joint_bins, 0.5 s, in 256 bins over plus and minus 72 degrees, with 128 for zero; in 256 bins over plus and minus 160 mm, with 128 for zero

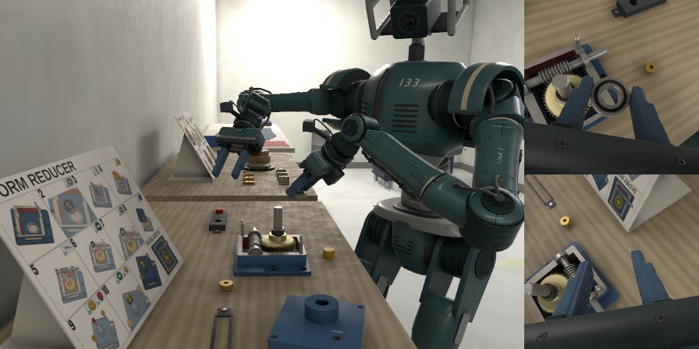R joints 82 65 -84 130 -122 55 43, 472 -166 189, 61 36 -71, 50 -86 0, 43. L joints 50 30 -61 131 -126 72 16, 351 -44 157, 24 -67 -70, -94 -34 0, 41. Torso joints 436. Base. Camera 958 761 392, -52 -83 -20, -85 53 1

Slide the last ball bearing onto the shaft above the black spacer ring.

128 128 128 128 128 128 128 99 131 129 132 112 139 121 113 73 128 128 128 128
